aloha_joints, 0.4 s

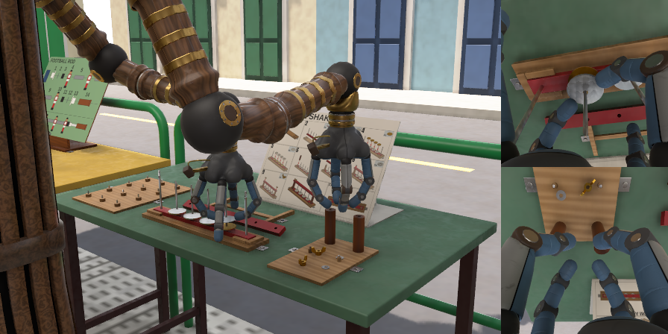R joints 90 24 -89 101 25 -101 -41, 537 -423 113, 0 0 -100, 71 70 0, 39, tips 0 -30 179, 29 0 179, 0 29 179, -29 0 179. L joints 8 41 -100 86 41 -81 32, 421 -162 41, 0 1 -100, -57 82 1, 41, tips 0 32 162, 121 0 174, 0 -28 162, -121 0 175. Torso joints 616. Base. Camera -557 -1135 520, 72 65 -24, 67 -74 -2
[0.133, 0.719, -1.745, 1.502, 0.717, -1.407, 0.558, 0.21, 0.000, 0.032, 0.162, 0.121, 0.000, 0.174, 0.000, -0.028, 0.162, -0.121, 0.000, 0.175, 1.578, 0.424, -1.550, 1.766, 0.430, -1.754, -0.722, 0.20, 0.000, -0.030, 0.179, 0.029, 0.000, 0.179, 0.000, 0.029, 0.179, -0.029, 0.000, 0.179, 0.616, 0.000, 0.000, 0.000]

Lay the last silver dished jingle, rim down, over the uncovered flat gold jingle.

[0.126, 0.703, -1.748, 1.467, 0.702, -1.377, 0.547, 0.13, 0.000, 0.030, 0.161, 0.121, 0.000, 0.174, 0.000, -0.024, 0.160, -0.121, 0.000, 0.174, 1.578, 0.423, -1.550, 1.765, 0.430, -1.754, -0.722, 0.20, 0.000, -0.030, 0.179, 0.030, 0.000, 0.179, 0.000, 0.030, 0.179, -0.030, 0.000, 0.179, 0.616, 0.000, 0.000, 0.000]
